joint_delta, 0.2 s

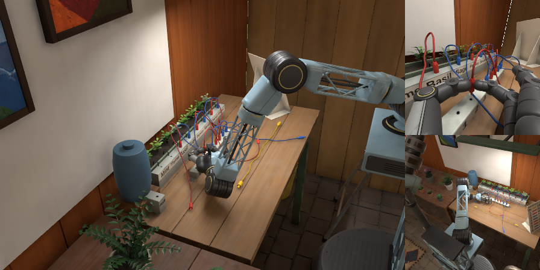R joints -34 68 4 89 89 -90 66, 789 201 877, 60 -80 -5, -80 -60 0, 4, tips 0 -15 157, 30 94 176, 0 12 160, -30 94 176. Torso joints 508. Base. Camera 168 1403 1750, 40 -76 -51, -90 -44 -3

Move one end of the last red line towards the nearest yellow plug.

R500496500502500500499496t500513492i500500500m500479486r500501500 B500500500
